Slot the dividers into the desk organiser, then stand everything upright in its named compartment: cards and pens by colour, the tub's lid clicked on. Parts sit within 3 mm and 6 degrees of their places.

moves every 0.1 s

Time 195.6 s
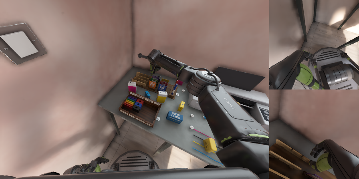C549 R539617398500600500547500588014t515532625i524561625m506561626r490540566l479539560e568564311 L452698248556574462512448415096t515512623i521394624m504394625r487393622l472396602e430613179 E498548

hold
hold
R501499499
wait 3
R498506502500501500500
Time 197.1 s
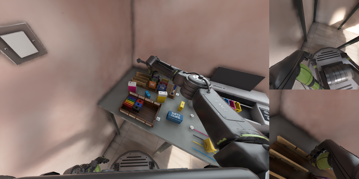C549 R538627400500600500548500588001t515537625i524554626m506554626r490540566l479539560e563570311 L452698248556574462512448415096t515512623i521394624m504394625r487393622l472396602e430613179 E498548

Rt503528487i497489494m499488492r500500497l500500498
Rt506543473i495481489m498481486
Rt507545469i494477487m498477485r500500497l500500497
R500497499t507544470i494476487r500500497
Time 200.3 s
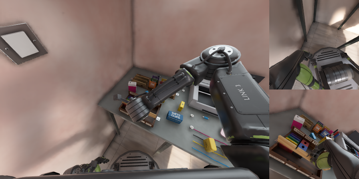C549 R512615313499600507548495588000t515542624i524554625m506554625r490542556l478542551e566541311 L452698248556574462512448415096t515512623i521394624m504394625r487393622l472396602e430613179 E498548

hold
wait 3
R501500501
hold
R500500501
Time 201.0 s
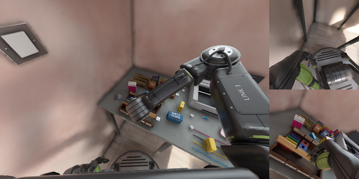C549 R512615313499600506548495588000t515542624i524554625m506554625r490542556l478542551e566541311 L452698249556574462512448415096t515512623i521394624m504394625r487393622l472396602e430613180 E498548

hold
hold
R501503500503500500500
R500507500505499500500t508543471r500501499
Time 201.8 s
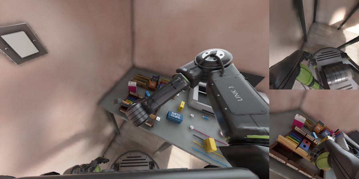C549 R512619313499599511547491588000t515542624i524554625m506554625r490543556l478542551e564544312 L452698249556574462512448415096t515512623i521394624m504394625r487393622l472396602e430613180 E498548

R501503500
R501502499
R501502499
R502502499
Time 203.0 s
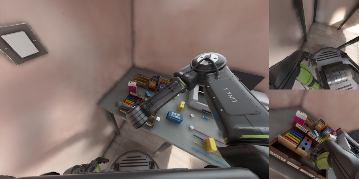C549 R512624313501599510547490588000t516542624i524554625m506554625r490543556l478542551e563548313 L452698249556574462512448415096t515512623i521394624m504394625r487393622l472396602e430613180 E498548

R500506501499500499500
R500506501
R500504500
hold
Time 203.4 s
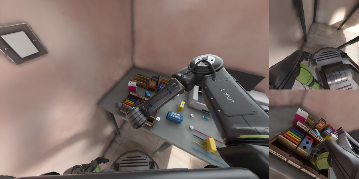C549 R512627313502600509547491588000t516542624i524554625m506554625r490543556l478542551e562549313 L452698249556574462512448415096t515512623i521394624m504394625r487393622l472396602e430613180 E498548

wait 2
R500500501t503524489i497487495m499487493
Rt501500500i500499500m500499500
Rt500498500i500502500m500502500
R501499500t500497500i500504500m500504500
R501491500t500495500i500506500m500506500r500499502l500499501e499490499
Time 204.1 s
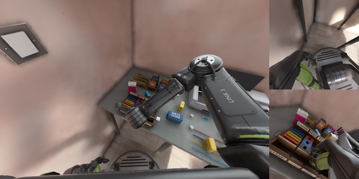C549 R512627313502600510547491588003t515538624i524556625m506556625r490543556l478542551e562549313 L452698249556574462512448415096t515512623i521394624m504394625r487393622l472396602e430613180 E498548

R501481503t500494500i500506500m500505500r500498506l501497503
R501473510t500496500i500503500r500499504l500498505
R502470519499500500500t500498500r500499503l500499503
R503474531r500499505l500500502
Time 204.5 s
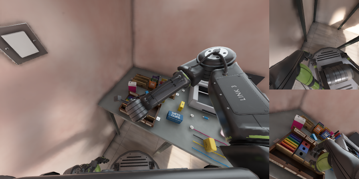C549 R513617318502600509547491588013t515533624i524561625m506561625r490541560l478539555e566541312 L452698249556574462512448415096t515512623i521394624m504394625r487393622l472396602e430613180 E498548

R504481541499500500500l500501503
R504489547498500500500r500500504e514490495
R504494551l501500502e510495497
R505498553499500501500e506502499
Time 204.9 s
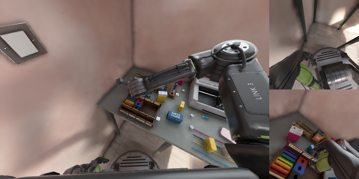C549 R514611337502600506547493588013t515533624i524561625m506561625r490540566l478540558e572537309 L452698249556574462512448415096t515512623i521394624m504394625r487393622l472396602e430613179 E498548

R505500554499500501500l500500501e504504500
R505502554499500501500l500500501e497507502
R504502554499500501500e494509503
R504502554499500501500e489509504
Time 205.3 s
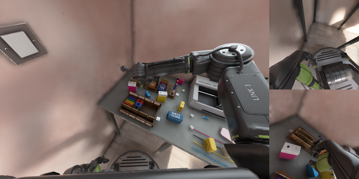C549 R516612360501600504547496588013t515533624i524561625m506561625r490540566l479539559e572540310 L452698248556574462512448415096t515512623i521394624m504394625r487393622l472396602e430613179 E498548

R504502554499500500500
R503502553499500500500
R503503552499500501500
R503507548
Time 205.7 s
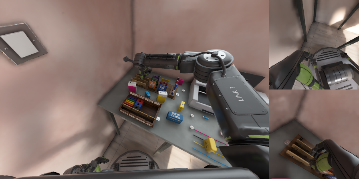C549 R518612380501600501547498588013t515533624i524561625m506561625r490540566l479539559e563546312 L452698248556574462512448415096t515512623i521394624m504394625r487393622l472396602e430613179 E498548

R503511543500500501500
R502517532
R501522522500501500500
R500523511
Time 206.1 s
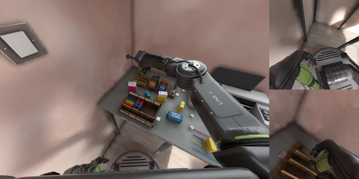C549 R520619398500600500548500588013t515533624i524561625m506561625r490540566l479539559e550556313 L452698248556574462512448415096t515512623i521394624m504394625r487393622l472396602e430613179 E498548

R499521502t500504500i500495500m500495500
R499517499
R500511499t500504500i500494500m500495500
R500506499t500504500i500494500m500495500
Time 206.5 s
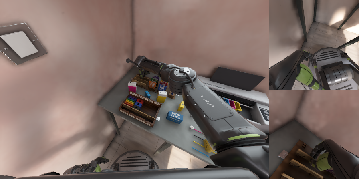C549 R519626398500600500548500588005t516536624i524556626m506556626r490540566l479539559e547561312 L452698248556574462512448415096t515512623i521394624m504394625r487393622l472396602e430613179 E498548

Rt499504500i500494500m500495500
Rt500501500i499497500m500497500
Rt502518493i497491496m499492495r500500499l500500499
Rt505536481i495483491m499485490r500500497l500500497
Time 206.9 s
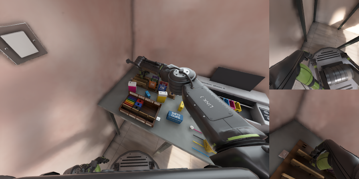C549 R519627398500600500548500588000t515538625i524553626m506553626r490540566l479539559e546562312 L452698248556574462512448415096t515512623i521394624m504394625r487393622l472396602e430613179 E498548

Rt508546469i494477486m498479485
Rt508544470i494476486r500500497l501501497
Rt508543471i494475486m499478485r500500497
R501498498m498477485l501501498
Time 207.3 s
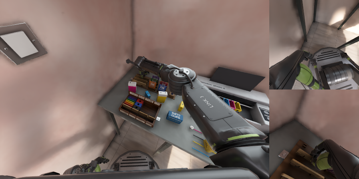C549 R519627398500600500548500588000t515541623i524553625m506553625r491540562l479540555e546562312 L452698248556574462512448415096t515512623i521394624m504394625r487393622l472396602e430613179 E498548

Rr500500497l500500498
hold
Rr499500497l500500498
hold
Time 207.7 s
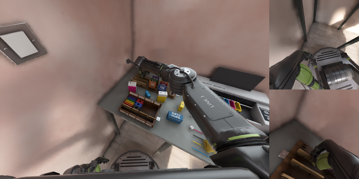C549 R519627398500600500548500588000t516541623i524553625m506553625r490540558l479540553e547561312 L452698248556574462512448415096t515512623i521394624m504394625r487393622l472396602e430613179 E498548

hold
R500489498r500501499l500501499e503491501
R500479498e506485501
R500469497500499500500e509479502
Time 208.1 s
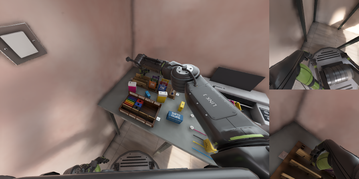C549 R519621398500600500548500588000t516541623i524553625m506553625r490541557l478541552e548558312 L452698248556574462512448415096t515512623i521394624m504394625r487393622l472396602e430613179 E498548

R500464495500497500500r500501499
R499461490500493500500
R497463483500489500500
R495469476500486500500r500502499l500500499
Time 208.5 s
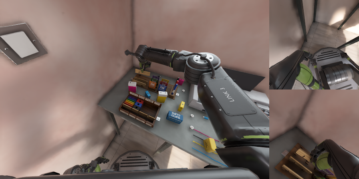C549 R518606393501600501537499593000t516541623i524553625m506553625r490542556l478542551e558547313 L452698248556574462512448415096t515512623i521394624m504394625r487393622l472396602e430613179 E498548

R494476471501483500500e534474494
R493483469501481500500e532479493
R492489469500481500500
R492493469500481500500
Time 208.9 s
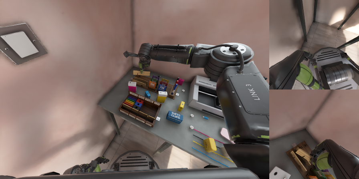C549 R514600380501600502510498599000t516541623i524553625m506553625r490543556l478541551e571539310 L452698248556574462512448415096t515512623i521394624m504394625r487393622l472396602e430613179 E498548

R492495470500481500500
R493496470500482500500
R492496470501482500500
R492496470501481500500e519495492
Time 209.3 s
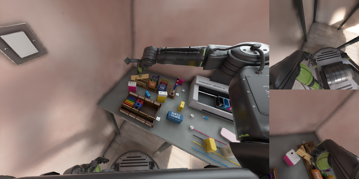C549 R511598367500600504482496598000t516541623i524553625m506553625r490543556l478541551e581537307 L452698248556574462512448415096t515512623i521394624m504394625r487393622l472396602e430613179 E498548

R493497470501481500500e515495493
R493497469500481499500
R493497470500481499500
R492496470501481500500
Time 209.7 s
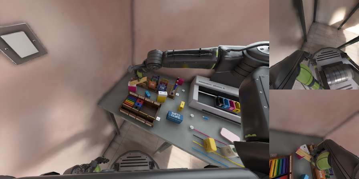C549 R507597354500600505455496589000t516541623i524553625m506553625r490543556l478541551e588536304 L452698248556574462512448415096t515512623i521394624m504394625r487393622l472396602e430613179 E498548

R492497470501482500500
R492497470500482500500
R493498471500481500500e509497494
R493501471500481500500
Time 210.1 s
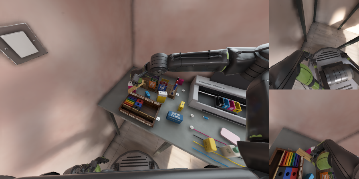C549 R504596343499600506435495576000t516541623i524553625m506553625r490543556l478541551e593535301 L452698249556574462512448415096t515512623i521394624m504394625r487393622l472396602e430613179 E498548

R493505470500482499500
R492512470501482500500
R492520472501482500500
R495529478500486500500
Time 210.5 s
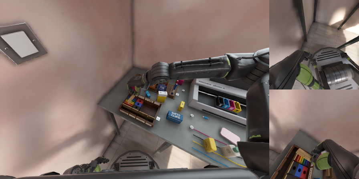C549 R500603329498600507415495553000t516541623i524553625m506553625r490543556l478541551e595538301 L452698249556574462512448415096t515512623i521394624m504394625r487393622l472396602e430613180 E498548

R496533485500490500500e499515504
R498529492500495500500e498515504
R499521497500498500500e499513503
R500511499
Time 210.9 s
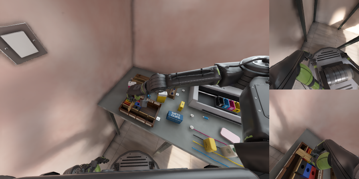C549 R499614326498600507412495547000t516541623i524553625m506553625r490543556l478541551e594545302 L452698248556574462512448415096t515512623i521394624m504394625r487393622l472396602e430613179 E498548

hold
hold
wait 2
R500500501
R500500502
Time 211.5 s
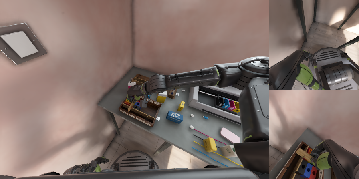C549 R499615326498600507412495547000t516541623i524553625m506553625r490543556l478541551e594545302 L452698249556574462512448415096t515512623i521394624m504394625r487393622l472396602e430613179 E498548

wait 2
Rt506542472
hold
R500500501
R501504502
R502508504500500501500
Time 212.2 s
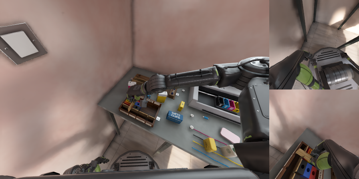C549 R499615327498600507412495547000t515541623i524553625m506553625r490543556l478541551e594546302 L452698249556574462512448415096t515512623i521394624m504394625r487393622l472396602e430613179 E498548

R502508504
R502507503
R501506501
R501505500
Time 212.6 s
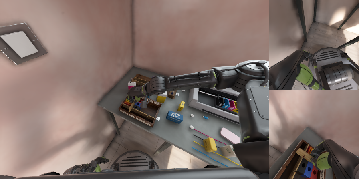C549 R500619328497600507412494547000t515541623i524553625m506553625r490543556l478541551e594548302 L452698249556574462512448415096t515512623i521394624m504394625r487393622l472396602e430613179 E498548

R500504501
R499503501
R499503500
R500502498
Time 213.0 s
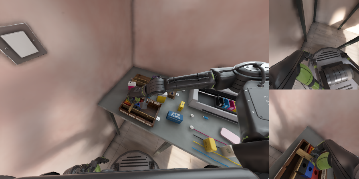C549 R500621328497600507412494547000t515541623i524553625m506553625r490543556l478541551e594550303 L452698249556574462512448415096t515512623i521394624m504394625r487393622l472396602e430613179 E498548

R500502499500500501500
R499502501499500501500
R500502501498500501500
R502502500497500502500
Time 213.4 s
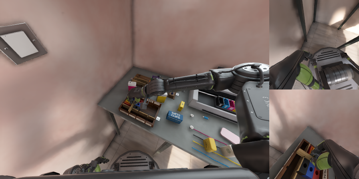C549 R500622328496600506412494547000t515541623i524553625m506553625r490543556l478541551e594551303 L452698249556574462512448415096t515512623i521394624m504394625r487393622l472396602e430613179 E498548

R502504501
R501505501
R500503501
hold
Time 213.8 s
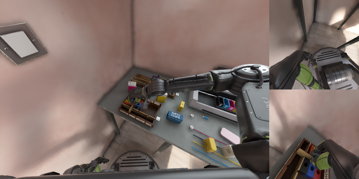C549 R500623328494600504412493547000t515541623i524553625m506553625r490543556l478541551e595552302 L452698249556574462512448415096t515512623i521394624m504394625r487393622l472396602e430613179 E498548

hold
R500499500499500500500
hold
hold
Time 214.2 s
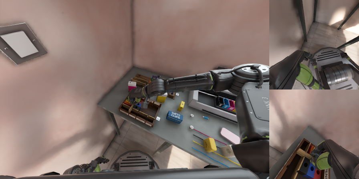C549 R500623328494600503412493547000t515541623i524553625m506553625r490543556l478541551e595551303 L452698249556574462512448415096t515512623i521394624m504394625r487393622l472396602e430613179 E498548

R500501500t504533482i495480490m498482489
Rt501512496i498493498m499494497
Rt500499500i501501500m500501500
R500498500t500497500i501503500m500503500
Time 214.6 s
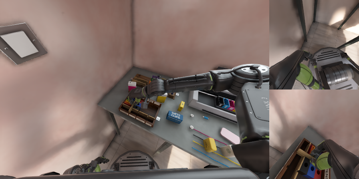C549 R500624328494600503412494547001t515539624i524554626m506555626r490543556l478541551e594552303 L452698249556574462512448415096t515512623i521394624m504394625r487393622l472396602e430613179 E498548

R500493500t500496499i500505499m500504499
R501487500t500494500i500507499m500506499r500498504l500499503
R505488498i500505500m500505500
R509493495t500497501r500498507l501498506
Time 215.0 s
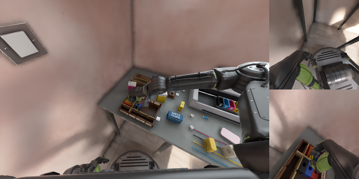C549 R501620328494600503412493548013t515533624i524561625m506561625r490541559l478540553e596549302 L452698249556574462512448415096t515512623i521394624m504394625r487393622l472396602e430613179 E498548

R508502495r500500504l501499503
R505508498r500500502e502501499
R502511499r500500502l500500502e498503501
R500510500e499506501
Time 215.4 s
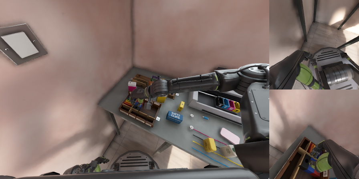C549 R503623327494600503412494547014t515532624i524561625m506561625r490541563l478539557e597550301 L452698249556574462512448415096t515512623i521394624m504394625r487393622l472396602e430613180 E498548

R500507500r500500502
R500502500t500501500r500500502l500500502
hold
Rr500499501l501500501
hold
R500500501
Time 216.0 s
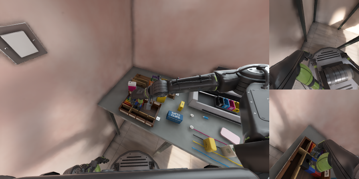C549 R503623327494600503412494547014t515532624i524561625m506561625r490540566l479539559e597551301 L452698249556574462512448415096t515512623i521394624m504394625r487393622l472396602e430613180 E498548

R500493501
R500482501
R501470503500502500500
R501464507500505500500t500499500
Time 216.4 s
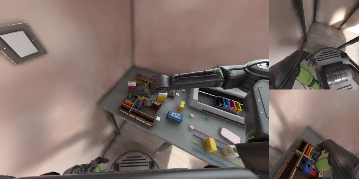C549 R503614328494600503413494549013t515533624i524561625m506561625r490540566l479539559e598546300 L452698248556574462512448415096t515512623i521394624m504394625r487393622l472396602e430613179 E498548

R502465514500510500500
R504469521499515500500
R505478525499518500500e494487501
R504487527499518499500e493489503
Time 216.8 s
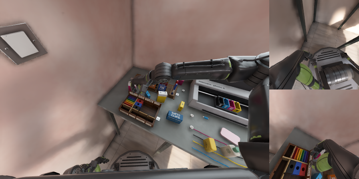C549 R505604335495600503424494565014t515532624i524561625m506561625r490540566l479539559e598540299 L452698249556574462512448415096t515512623i521394624m504394625r487393622l472396602e430613180 E498548

R504495527499518499500
R504499527499519500500
R505501526500519500500
R505501527500519500500
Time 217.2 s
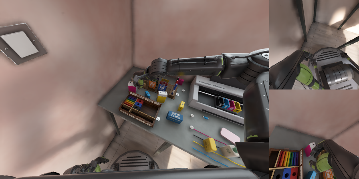C549 R507603348496600503448495585014t515532624i524561625m506561625r490540566l479539559e593539302 L452698249556574462512448415096t515512623i521394624m504394625r487393622l472396602e430613179 E498548

R505501527499518499500
R504501527499518499500
R504501526499519500500e482498508
R505501526500519500500
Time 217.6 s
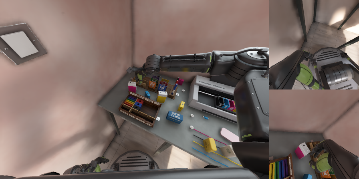C549 R509604360498600502474497596014t515532624i524561625m506561625r490540566l479539559e587540305 L452698248556574462512448415096t515512623i521394624m504394625r487393622l472396602e430613179 E498548

R505501526500519500500
R505502526499519499500
R505501527499518499500
R504501526499518500500
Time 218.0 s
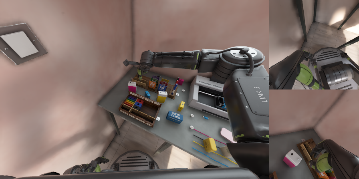C549 R511604371499600501501499600014t515532624i524561625m506561625r490540566l479539559e579541308 L452698248556574462512448415096t515512623i521394624m504394625r487393622l472396602e430613179 E498548

R504502526500519500500
R505503526500519499500e474502506
R505506526499519499500
R505510526499518500500
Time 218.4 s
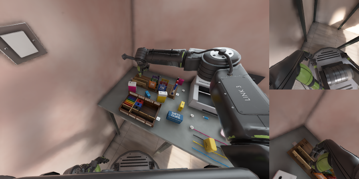C549 R513606381500600500526500597014t515532624i524561625m506561625r490540566l479539559e568543311 L452698248556574462512448415096t515512623i521394624m504394625r487393622l472396602e430613179 E498548

R505518524500517500500
R504524521500515500500
R503528514500510500500
R502528507500505500500
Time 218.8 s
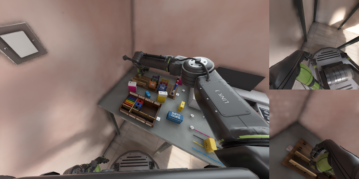C549 R515616390499600499546501589014t515532624i524561625m506561625r490540566l479539559e556551313 L452698248556574462512448415096t515512623i521394624m504394625r487393622l472396602e430613179 E498548

R502525503501502500500
R501521500t500505500i500495500m500496500
R501515499
R500510500t500505500i500494500m500496500
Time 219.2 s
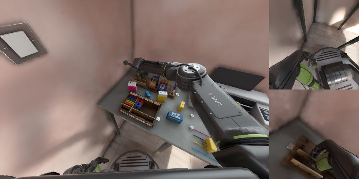C549 R515625390500600500547500588008t515535624i524558626m506558625r490540566l479539559e554558313 L452698248556574462512448415096t515512623i521394624m504394625r487393622l472396602e430613179 E498548

R501505500t500504500i500494500m500496500
Rt500504500i500494500m500496500
Rt500501500i499499499m500495500
R500499499i499497499m500499500
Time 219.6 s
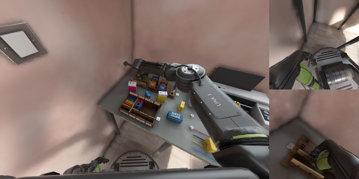C549 R515627391500600500547500588002t515537625i524554626m506554626r490540566l479539559e553559313 L452698248556574462512448415096t515512623i521394624m504394625r487393622l472396602e430613179 E498548

Rt502520492i497489496m499493496r500500499l500500499
Rt505538480i495480491m499485490r500500497l500500497
Rt508547469i493474486m498479486
Rt508545470r500500497l501500497
